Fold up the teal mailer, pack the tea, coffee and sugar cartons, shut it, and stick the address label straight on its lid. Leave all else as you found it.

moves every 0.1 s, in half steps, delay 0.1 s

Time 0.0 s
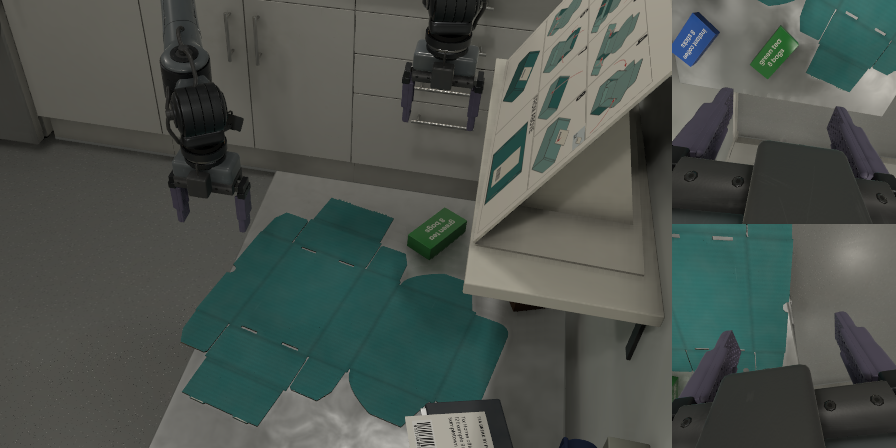C543 R453708477500600500403500523094e433634563 L544677504500600500403500523094e554632594

hold
B500499502
B501495508
B502489515
B503484523
B504479531
B505475538
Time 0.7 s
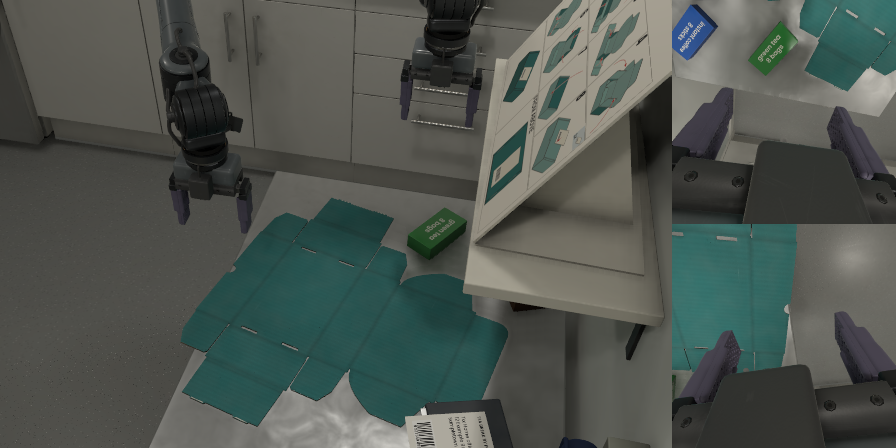C543 R453708476500600500402500519094e429634561 L544677507500600500402500519094e549632597

B507471545
B508466551
B508462556
B509459562
B511457567
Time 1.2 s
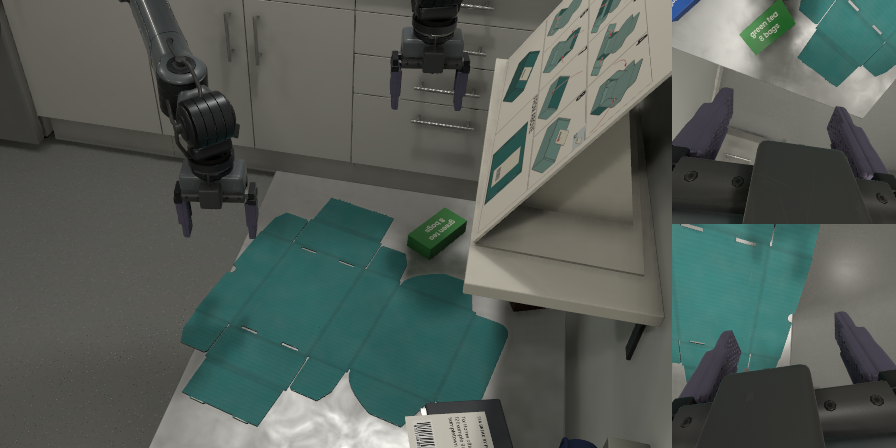C543 R456708470500600500400500501094e417634549 L539677517500600500400500501094e529632607

B512454571
B512451574
B512449577
B513449579
B513448580
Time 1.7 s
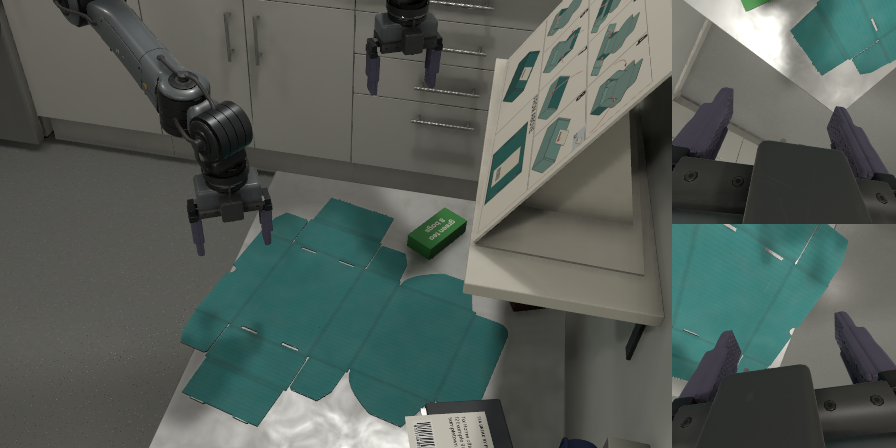C543 R463708463500600500404500473094e403634528 L530677531500600500404500473094e494632614

B513447580
B513447580
B514448580
B513449578
B512450575
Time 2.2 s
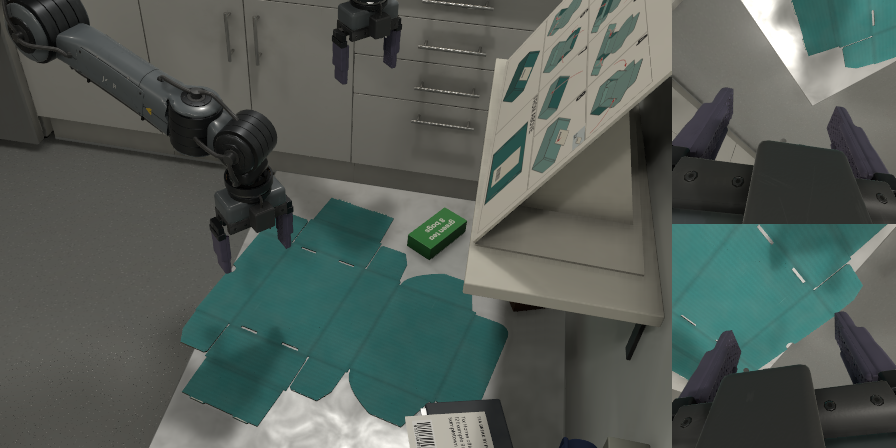C543 R472708457500600500417500444094e396634501 L514677543500600500417500444094e455632611

B512452572
B511455569
B510458564
B509461559
B508465554
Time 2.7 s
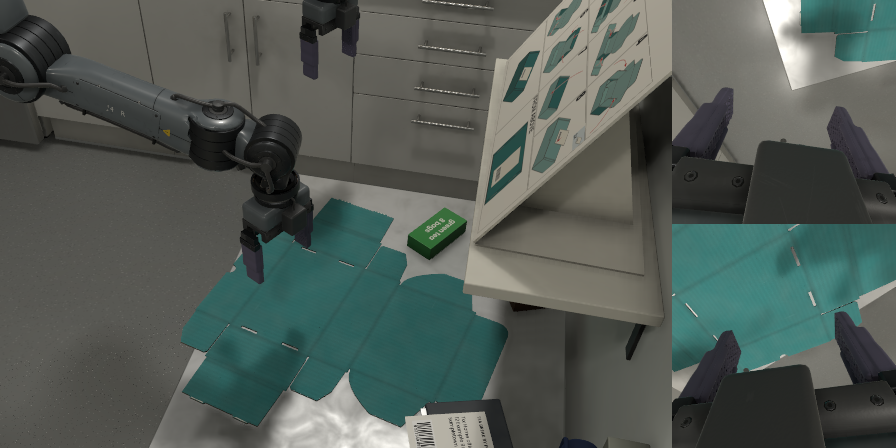C543 R481708455500600500435500424094e396634476 L499677549500600500435500424094e423632598

B507469548
B506473541
B505477534
B504482527
B502487520
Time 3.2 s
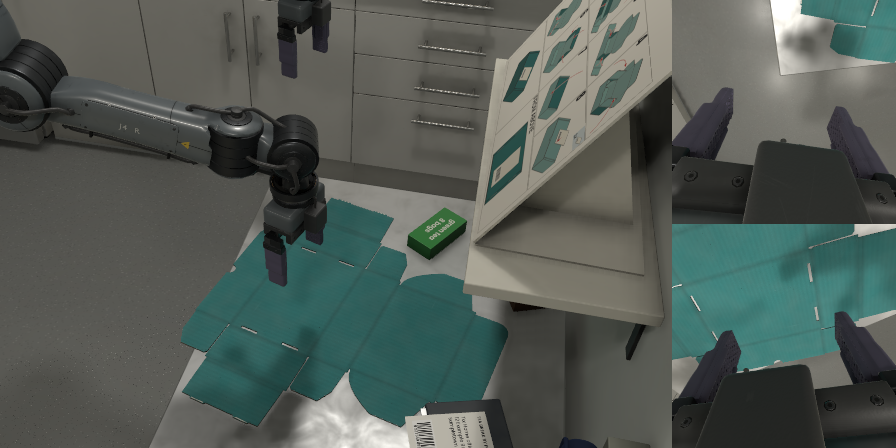C543 R488708455500600500450500414094e400634460 L488677550500600500450500414094e405632586

B501492512
hold
hold
hold
hold
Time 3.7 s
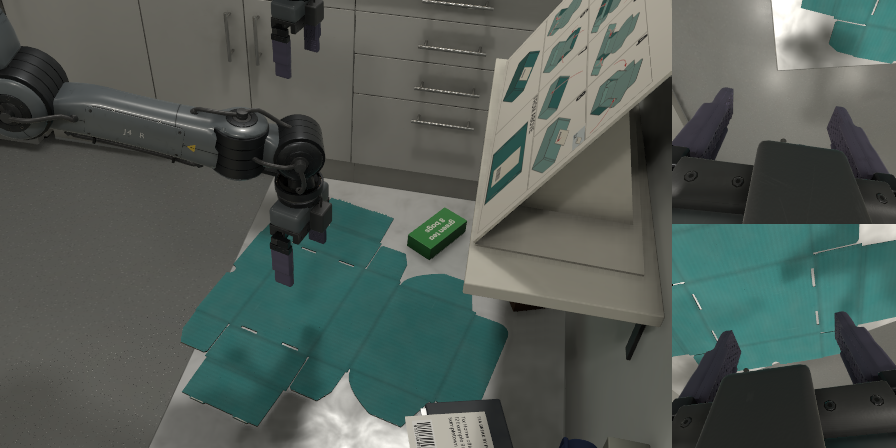C543 R489708455500600500453500412094e401634457 L486677550500600500453500412094e401632582

hold
hold
hold
L500504500
R500498500e497510501 L500508500e500508500
Re496518502 L500514500e500516500
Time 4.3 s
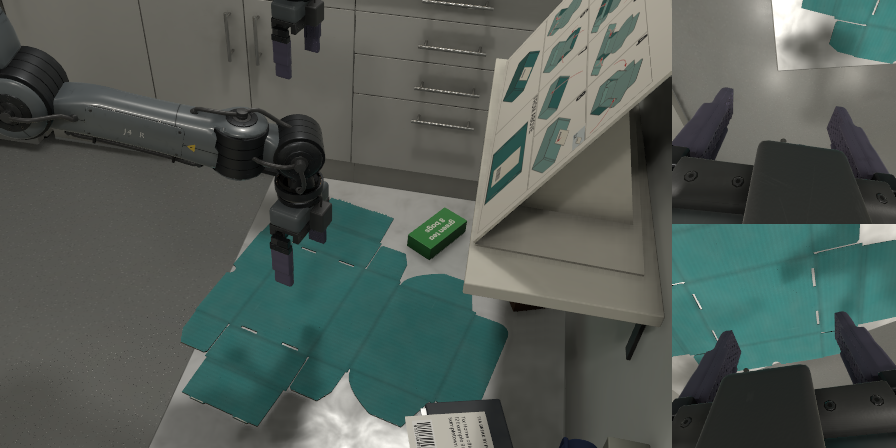C543 R489708455500600500453500412094e401634457 L486678551500600500453500412094e401632582

Re496522502 L500518500e500522500
Re496526502 L500522500e500524500
Re495532504 L500528500e500530500
Re495536504 L500534500e500534500
Re497538505 L500536500e500536500
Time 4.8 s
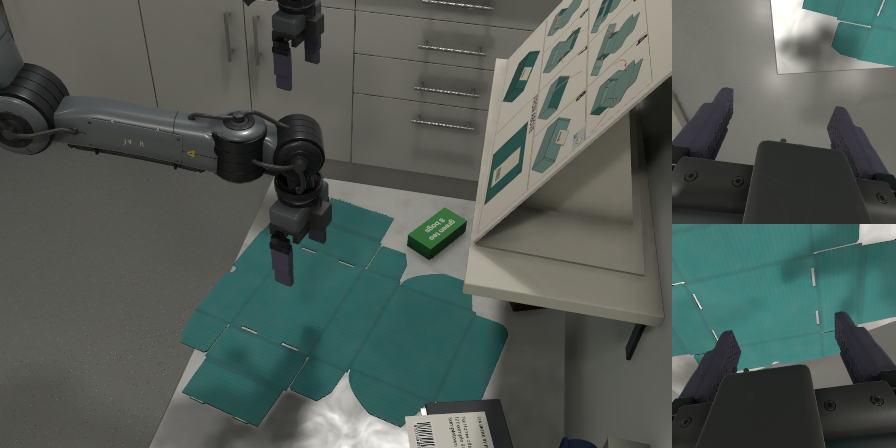C543 R489708455500600500453500412094e399640458 L486685550500600500453500412094e401638582

Re498540503 L500538500e500538500
Re499540504 L500540500e500540500
Re499540504 L500540500e500540500
Re501540506 L500540500e500540500
Re501540506 L500540500e500540500
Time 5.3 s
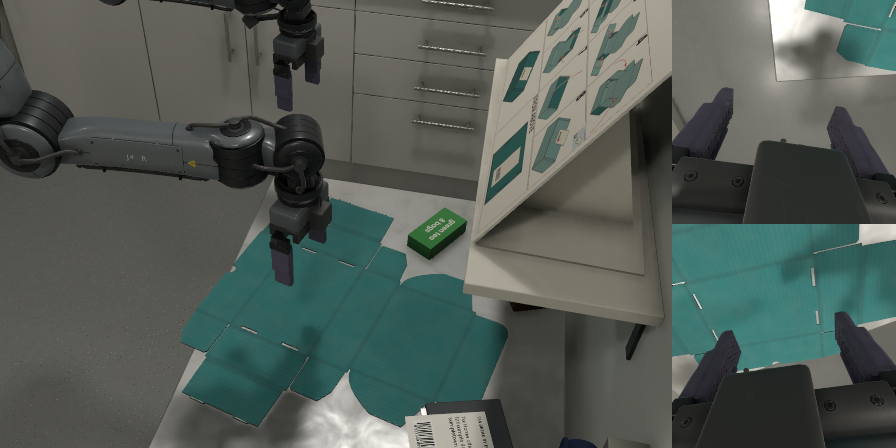C543 R489708455500600500453500412094e399651459 L486696551500600500453500412094e401649582

Re502540504 L500538500e502540501
Re504538505 L500536500e502540501
Re504534505 L500534500e500536500
Re503530502 L500530500e500530500
Re503524502 L500526500e500526500
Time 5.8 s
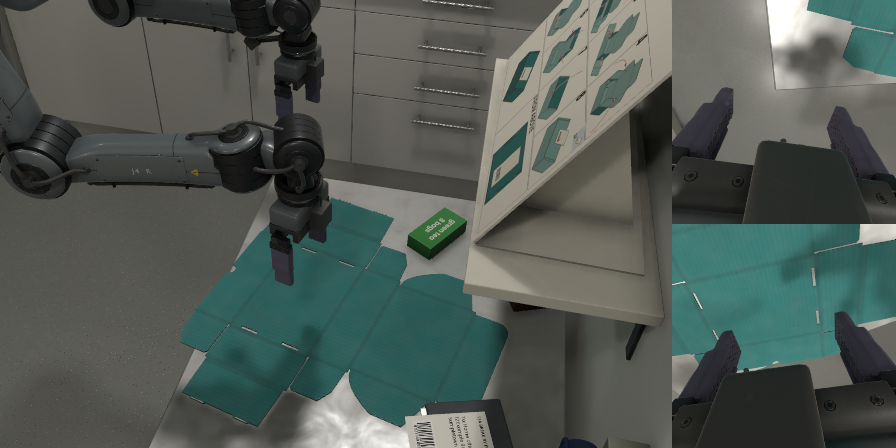C543 R489708455500600500453500412094e399662460 L486706550500600500453500412094e401660582

R500502500e503520502 L500520500e500520500
Re502514501 L500514500e500514500
L500510500e500510500
hold
hold
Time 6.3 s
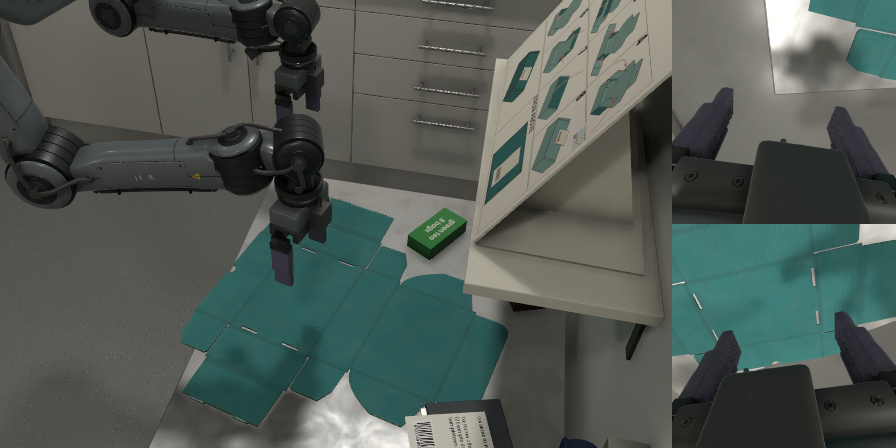C543 R489708455500600500453500412094e400667461 L486710550500600500453500412094e401665582

hold
hold
R463524497 L514522458
R425548493503498499500 L527544417
R411556488 L529550404500498500500
R415554491501500498500 L529550404
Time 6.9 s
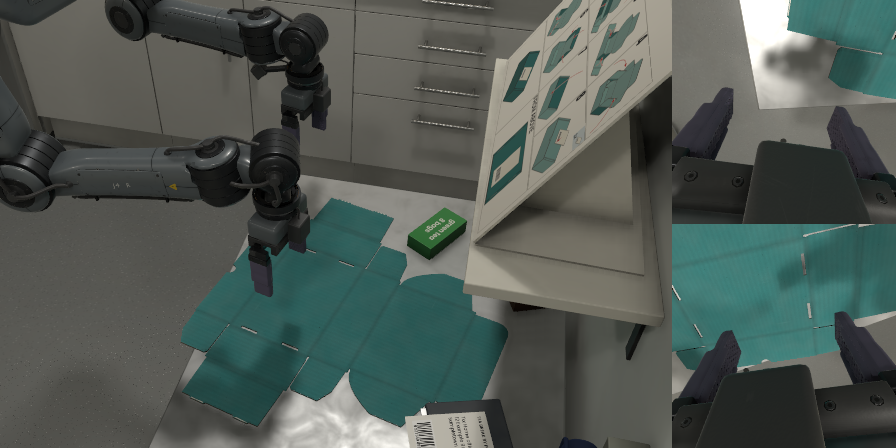C543 R478715454500600501454501411094e391670462 L489717539500600500453500412094e408668582

R416554492504500498500 L533550404
R415554491504498498500 L531550405
R415556491 L531550405500498500500
R421560492 L531554408
R450572495503500499500 L529566421
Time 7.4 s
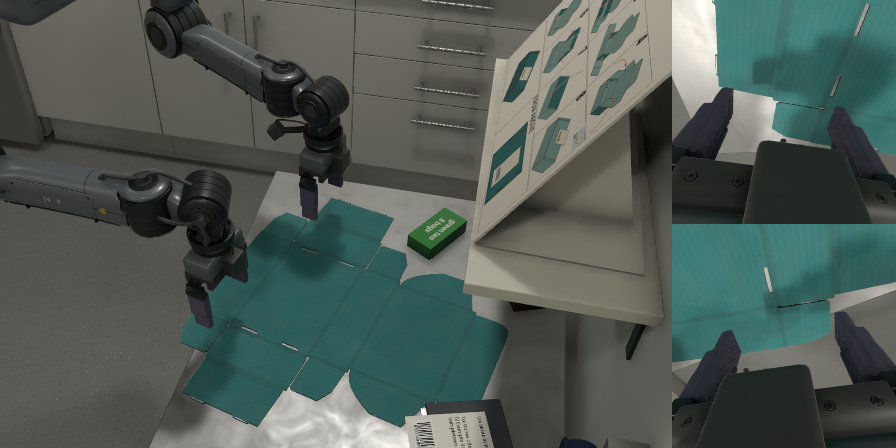C543 R455730452502600503455504411094e367671465 L498731512500600501455501411094e428671573

R479580498 L526576440
R496550502500498500500 L516560470
R500516500 L504538491
L496528502
L494522506
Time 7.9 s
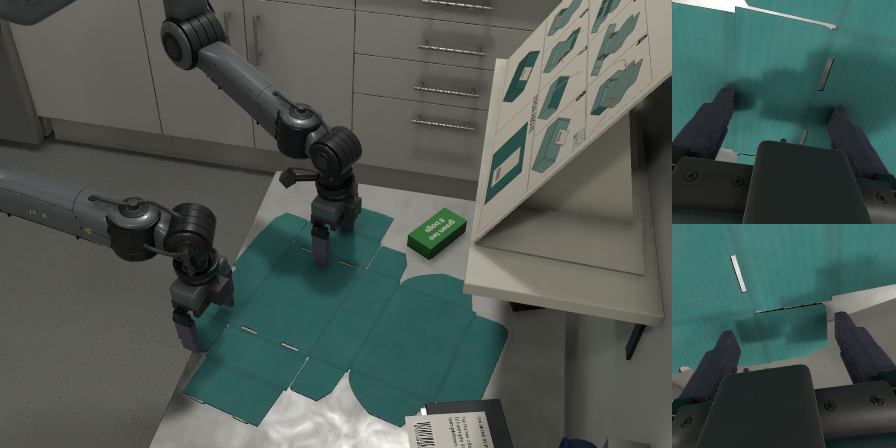C543 R450743451502600504456504411094e362671464 L502746502500600501455501411094e437671561

L494518506
hold
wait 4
R497498501
hold
hold
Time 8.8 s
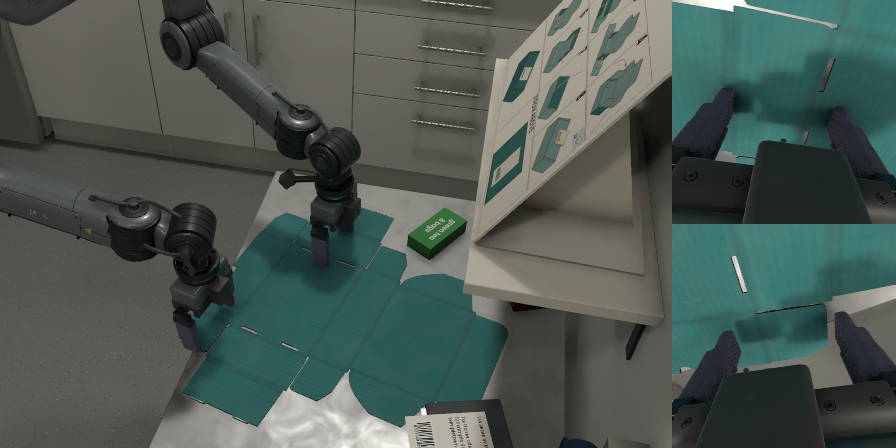C543 R450743451502600504455504411094e361671464 L502746502500600500455500411094e437671561

hold
R497516498500502500500 L494522506
R498530496 L493524507
R501522506 L493526507
R504506515
R507504519
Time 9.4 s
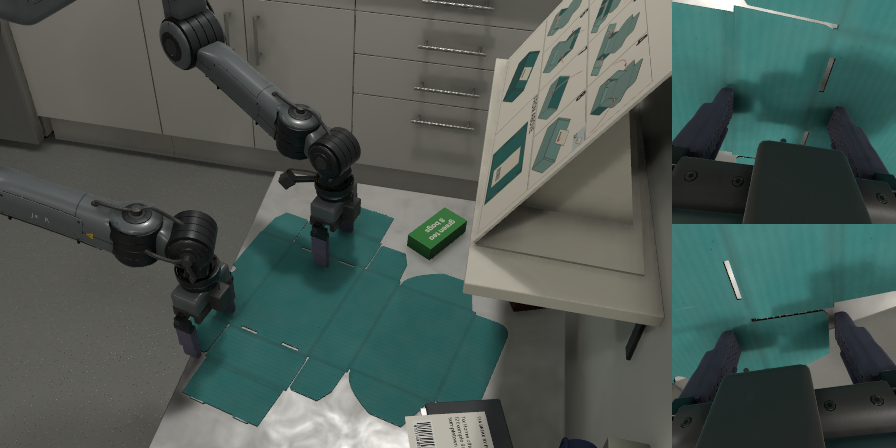C543 R450747451502600503454503411094e362671462 L502746502500600500455500411094e437671561

R507500519
R505490518
R507474519
R510458524 L493526507500498500500
R515448532
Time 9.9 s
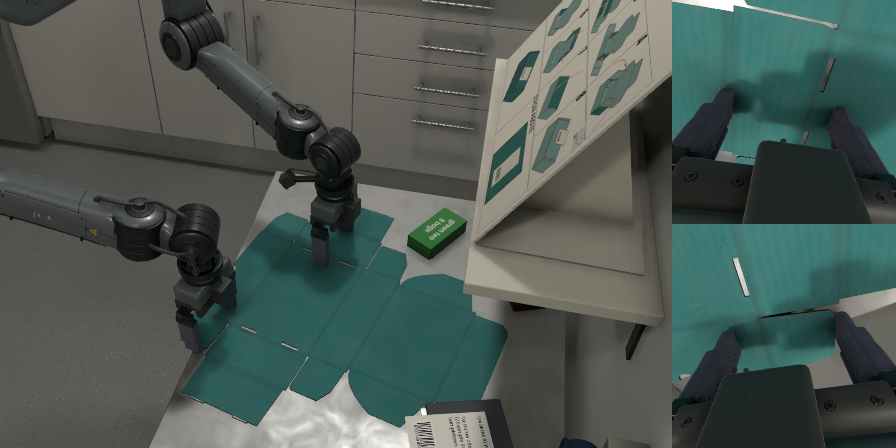C543 R451744453501600502454503411094e362671462 L502746502500600500454500411094e437671561

R524444550
R533448566
R539472582
R543500587
R539536582
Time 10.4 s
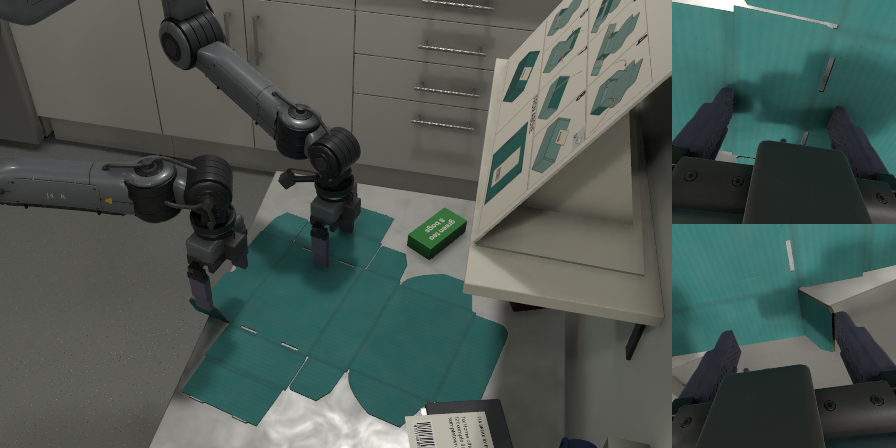C543 R457730464500600501454501411094e366671461 L502746502500600500454500411094e437671561

R532566567
R515584534
R505570513
R497510493
R491458463
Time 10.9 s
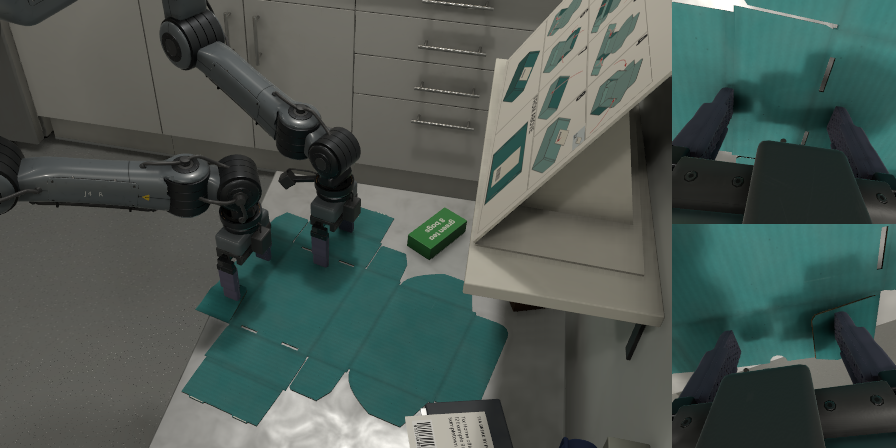C543 R464744478501600503454503411094e376672462 L502746502500600500454500411094e436671561

R500454421
R516474390
R539494382
R557510384
R574518393
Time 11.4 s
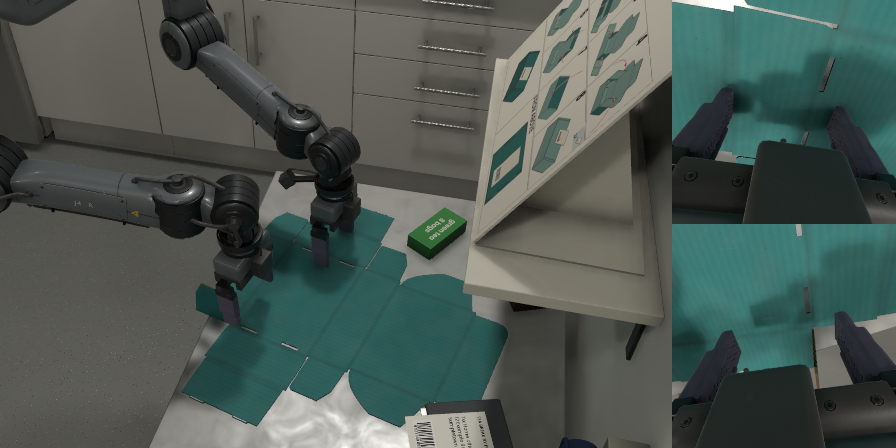C543 R468736456502600504455505411094e377671463 L502746502500600500454500411094e437671561

R583520406
R581522422
R572522440
R547522462
R521522480
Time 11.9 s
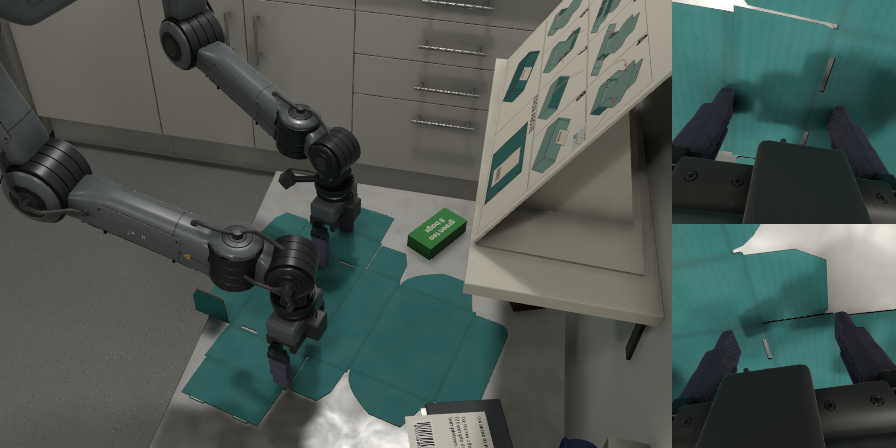C543 R490742432502600504455505411094e404665452 L502746502500600500454500411094e436671561

R503524492
R500520500
R502512511
R508504520
R508504524
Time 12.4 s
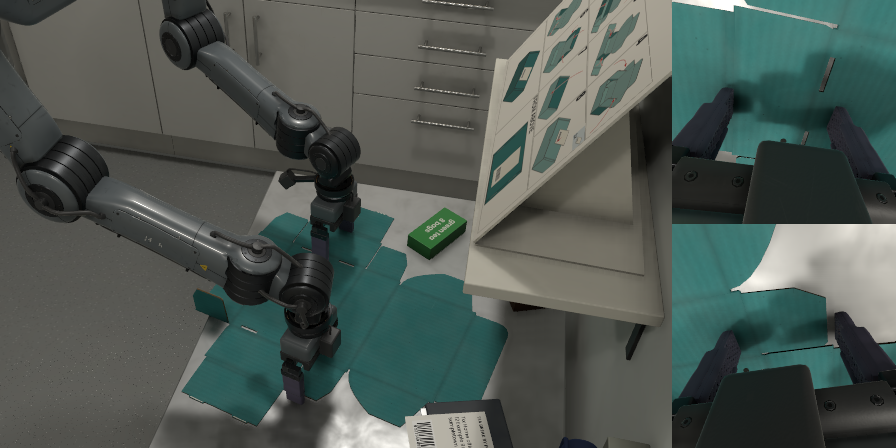C543 R493747429502600503454504411094e409663449 L502746502500600500454500411094e437671561

R505502521
R504490519
R504474522
R507460529
R511452537
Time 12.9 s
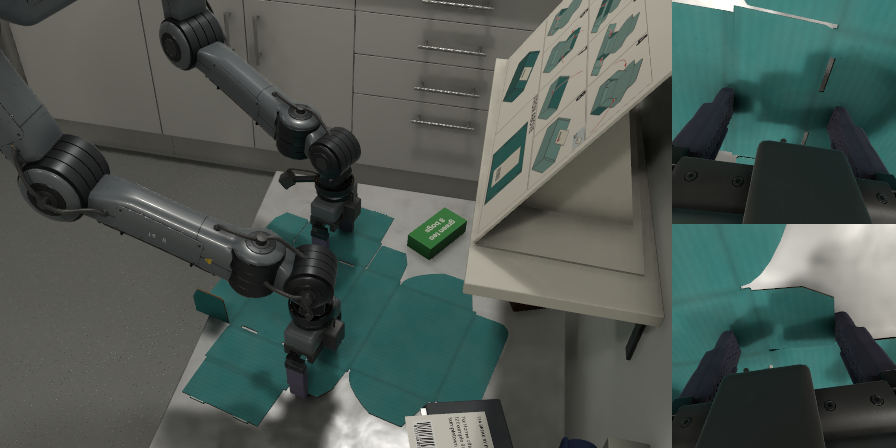C543 R494744431501600502455502411094e409663450 L502746502500600500455500411094e436671561

R517448553
R526452568
R533476583
R536504587
R533538580
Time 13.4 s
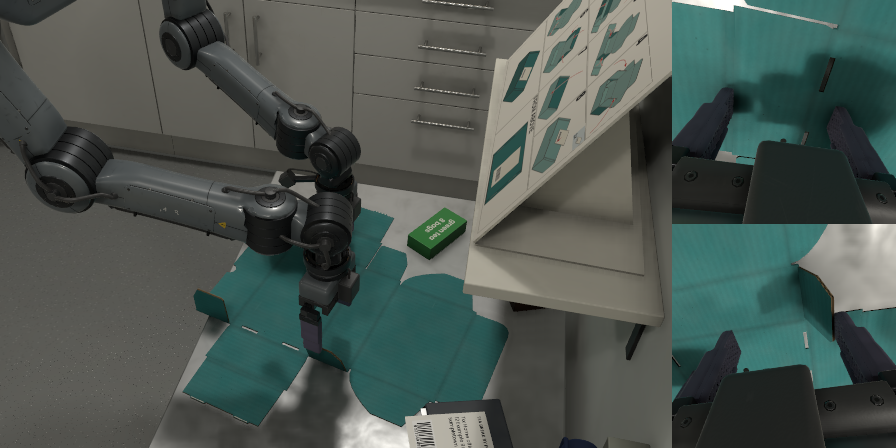C543 R501729443501600501455502411094e411662455 L502746502500600500455500411094e436671561

R524566564
R510584536
R502568516
R487508491
R463454465
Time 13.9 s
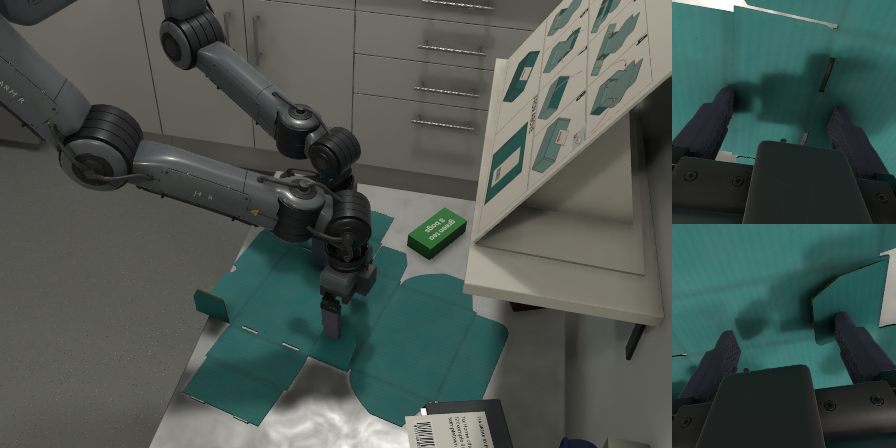C543 R507743457501600503455503411094e422656459 L502746502500600500455500411094e436671561

R421452449
R387472443
R368494428
R368510413
R380522407
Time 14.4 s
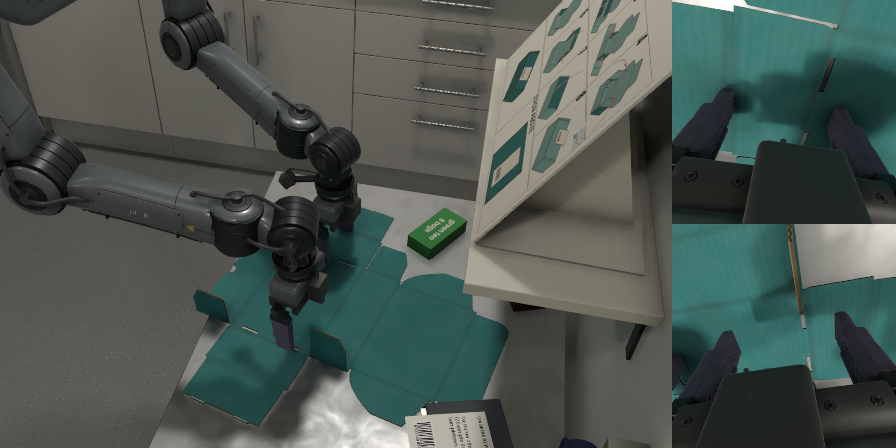C543 R481735441503600504455505411094e389670458 L502746502500600500455500411094e437671561

R399528410
R436534428
R465536452
R484522477
hold
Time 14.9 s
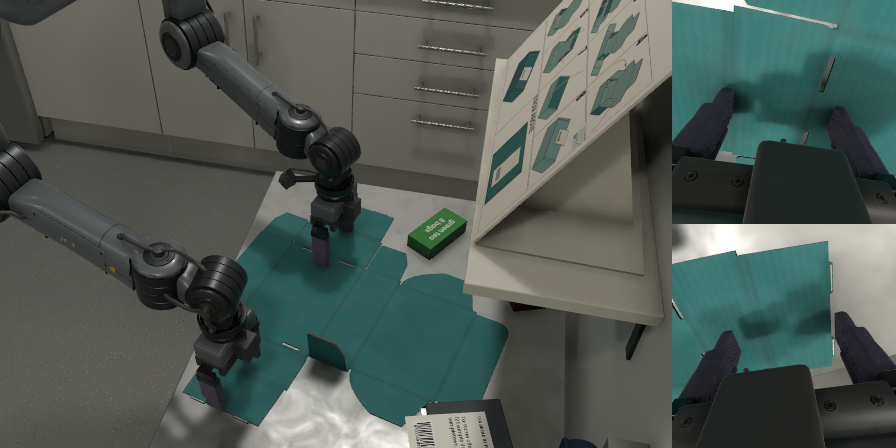C543 R463743423502600504455505411094e381671458 L502746502500600500455500411094e436671561

R498500499
hold
R497502501
R497514501e501500488
R499522502
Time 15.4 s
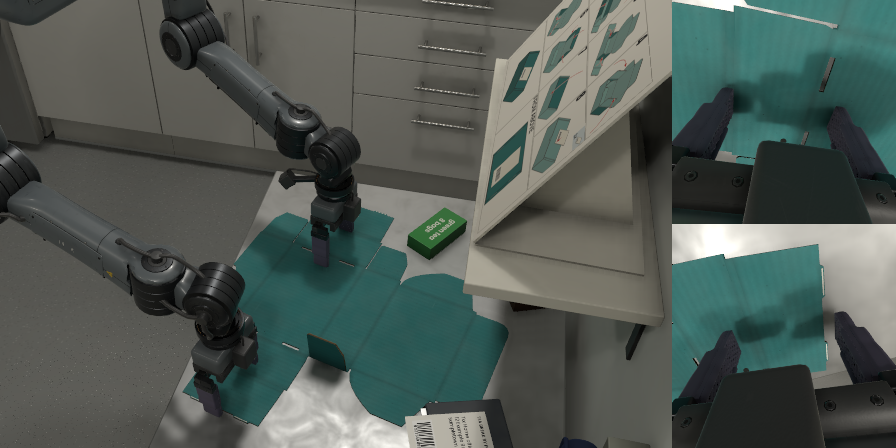C543 R462744422502600504455505411094e381671457 L502746502500600500455500411094e436671561

R502516508
R506506516
R508504520
R505500518
R504490515
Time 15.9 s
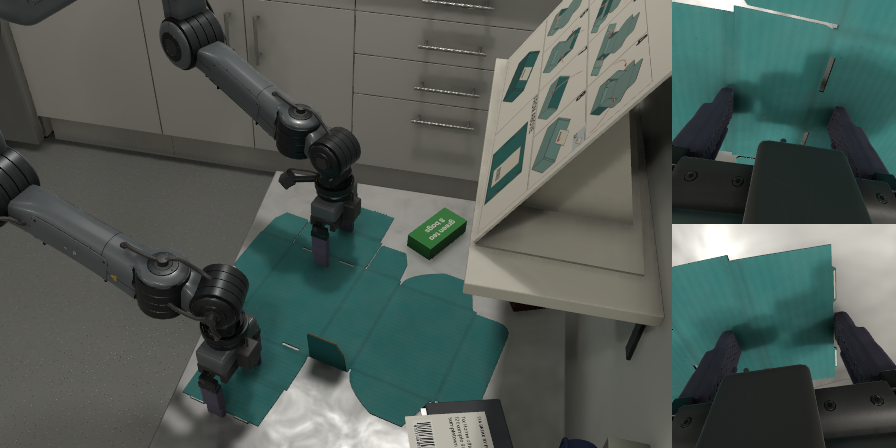C543 R463747424501600503454503411094e381671455 L502746502500600500455500411094e437671561

R503476517
R507460522
R512452532
R521448548
R528450565
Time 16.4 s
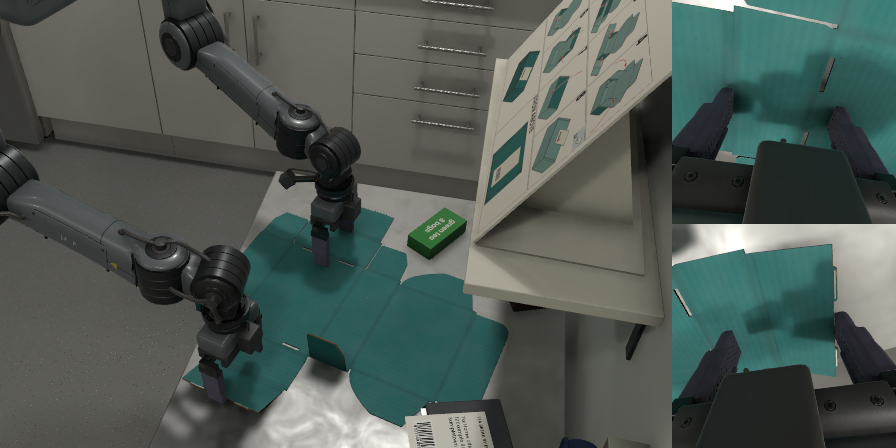C543 R464738426501600502454502411094e380671458 L502746502500600500455500411094e437671561

R537472581
R540500587
R538536583
R531564569
R516582537
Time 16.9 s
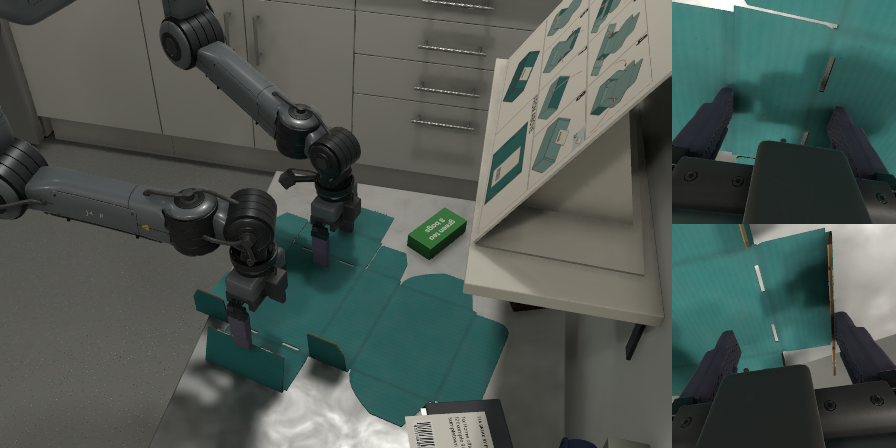C543 R474731445501600501454501411093e384671459 L502746502500600500455500411094e437671561

R505570513
R503512514
R500460507
R497434501
R494434494 L492522504
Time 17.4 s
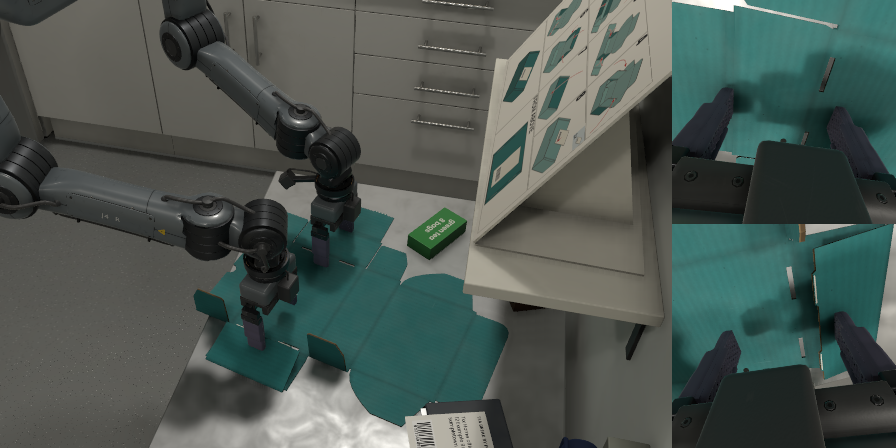C543 R477739450502600503455504411094e387671460 L502746502500600500455500411094e437671561

R490478483 L496508499
R485530476 L501492496
R484558474496500502500 L509476490
R488564478492500504500 L527466485
R496554488493500503500 L561474471496500502500
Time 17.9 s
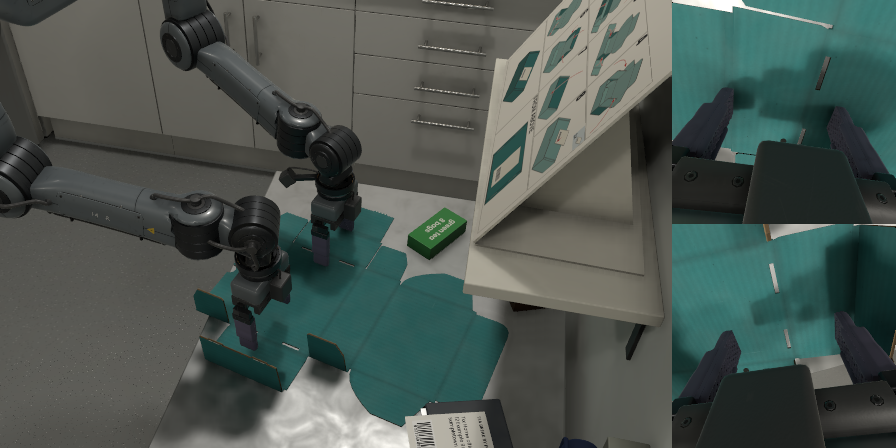C543 R474737446501600503455503411094e385671459 L503744501500600500455500411094e438671561

R501540496 L586490459492500504500
R497532498 L586508459493500503500
R492528502 L571522470
R489524502 L539518485
L511506498
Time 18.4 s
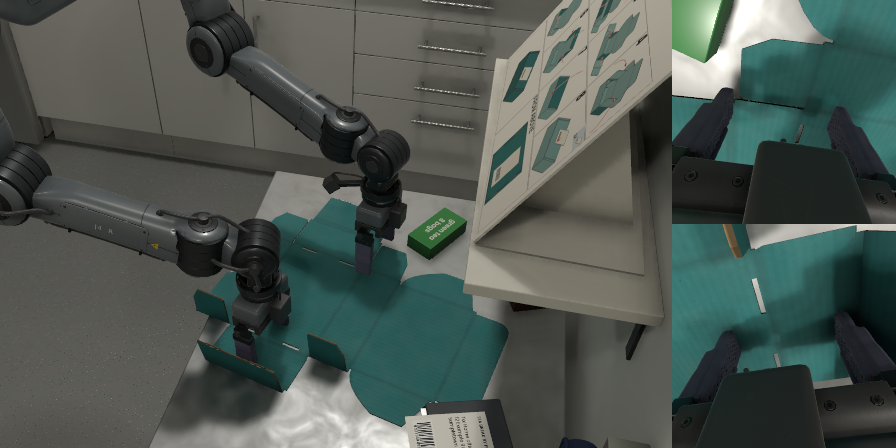C543 R473746444501600500455500411094e386670456 L522743491498600496455495411094e453665546

hold
hold
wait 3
L498502503
hold
hold
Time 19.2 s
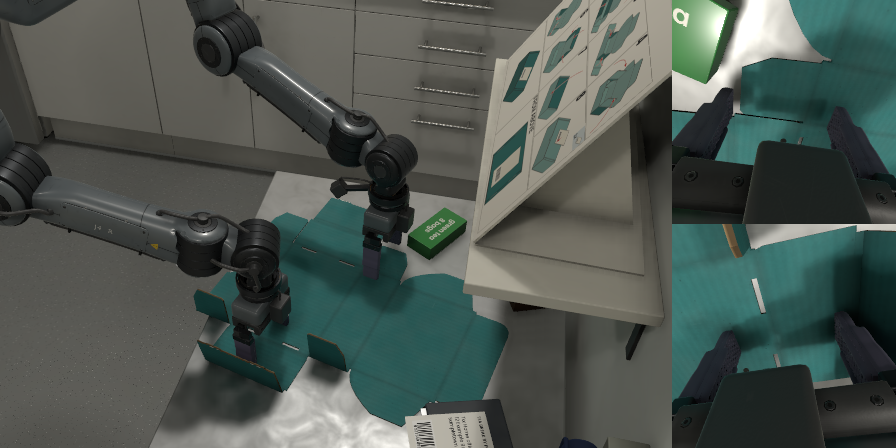C543 R473746444501600500455500411094e386671456 L524744491498600496455496411094e455664545

hold
L498514503
L498524503500502500500
L494518494
L490506483
